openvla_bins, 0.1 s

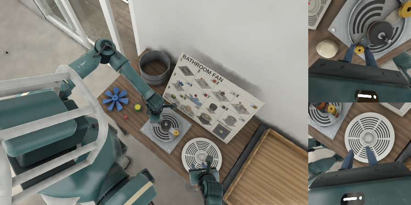R 199 289 918, -1 -9 100, 100 -10 1, 37. L 12 79 1058, 4 39 92, -11 92 -38, 32. Base. Camera 1051, -4 -38 -92

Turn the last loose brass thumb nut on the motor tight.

128 128 128 128 128 128 85 128 128 128 126 112 90 75 128 128 128
